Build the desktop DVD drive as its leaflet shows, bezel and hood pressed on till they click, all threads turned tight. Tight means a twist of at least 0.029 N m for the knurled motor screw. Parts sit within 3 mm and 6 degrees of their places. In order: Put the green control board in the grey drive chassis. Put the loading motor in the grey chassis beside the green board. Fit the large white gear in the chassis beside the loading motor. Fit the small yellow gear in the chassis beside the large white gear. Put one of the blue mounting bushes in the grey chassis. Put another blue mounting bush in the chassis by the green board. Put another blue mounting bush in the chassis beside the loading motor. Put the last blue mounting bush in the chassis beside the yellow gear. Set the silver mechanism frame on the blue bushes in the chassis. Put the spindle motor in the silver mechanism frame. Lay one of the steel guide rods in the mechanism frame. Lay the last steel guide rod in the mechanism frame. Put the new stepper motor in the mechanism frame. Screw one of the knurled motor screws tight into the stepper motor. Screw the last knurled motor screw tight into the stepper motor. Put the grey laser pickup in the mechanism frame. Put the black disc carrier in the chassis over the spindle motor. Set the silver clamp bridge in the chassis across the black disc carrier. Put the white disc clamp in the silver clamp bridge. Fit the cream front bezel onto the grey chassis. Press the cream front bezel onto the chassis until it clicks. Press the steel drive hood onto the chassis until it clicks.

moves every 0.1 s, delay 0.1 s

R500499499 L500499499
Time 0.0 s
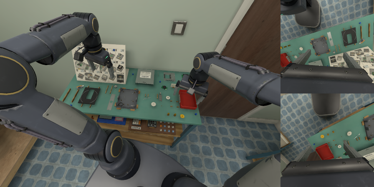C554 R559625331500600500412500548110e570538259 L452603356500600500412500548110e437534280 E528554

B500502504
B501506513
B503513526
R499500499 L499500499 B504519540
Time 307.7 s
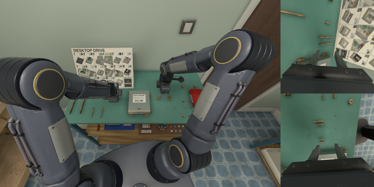C555 R535655356500600500499500400050e559542305 L460654359500585553501447585050e443542284 E485554

R501499500 L495493499
hold
R500499499
L500499499
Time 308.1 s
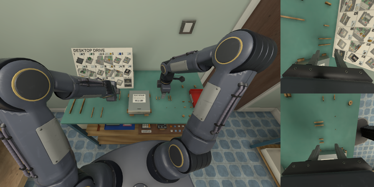C555 R535655356500600500499500400050e559542305 L459652359500585553501447585050e440541283 E485554

hold
hold
hold
hold
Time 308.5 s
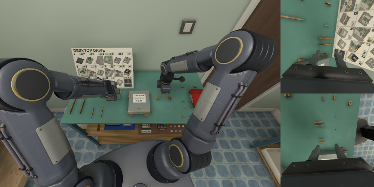C555 R535655356500600500499500400050e559542305 L459652359500585553501447585050e439541283 E485554

hold
hold
hold
hold
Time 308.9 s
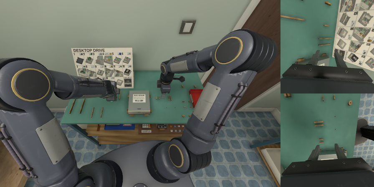C555 R535655356500600500499500400050e559542305 L459652359500585553501447585050e439541283 E485554

done
